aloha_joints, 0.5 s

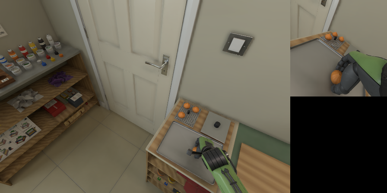R joints -21 26 117 -64 49, 373 -302 30, 4 6 -100, 85 -52 0, 47, tips 14 16 125, 24 78 126, 6 78 126, -10 40 66. Torso joints 787. Base. Camera 129 -9 741, 67 -8 -74, -11 -99 0
[-0.367, 0.448, 2.038, -1.123, 0.852, 0.49, 0.014, 0.016, 0.125, 0.024, 0.078, 0.126, 0.006, 0.078, 0.126, -0.010, 0.040, 0.066, 0.787, 0.000, 0.000, 0.000]

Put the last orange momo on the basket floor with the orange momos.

[-0.368, 0.448, 2.040, -1.124, 0.853, 0.23, 0.015, 0.022, 0.125, 0.024, 0.070, 0.126, 0.006, 0.069, 0.126, -0.010, 0.040, 0.066, 0.787, 0.000, 0.000, -0.001]
